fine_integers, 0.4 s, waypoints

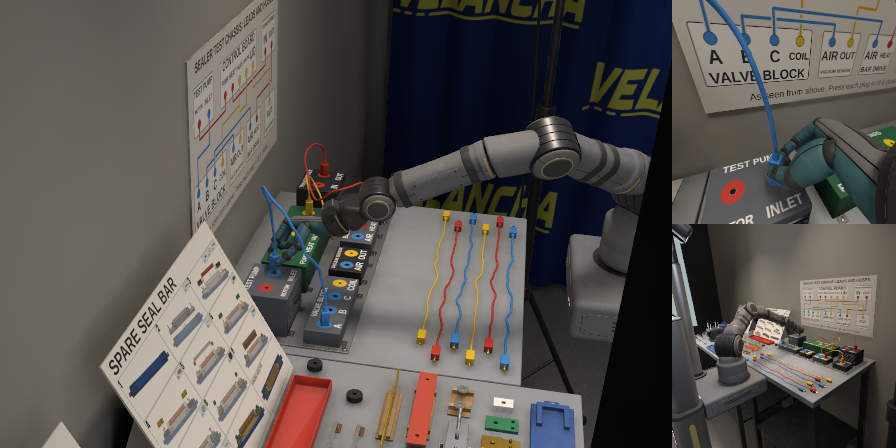R 714 224 114, 46 53 -71, 77 -64 2, 3, tips 13 28 104, 14 49 105, 5 38 53. Base. Camera 341 1757 969, 15 -88 -44, -98 -19 3
71409,22410,11411,-23928,-11309,-10070,305,1336,2786,10381,1380,4929,10518,506,3773,5286,0,0,0

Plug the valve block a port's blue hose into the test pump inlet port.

71251,22549,10403,-23935,-11305,-10043,0,1793,5838,8830,2017,1875,8664,504,3780,5286,15,-15,4
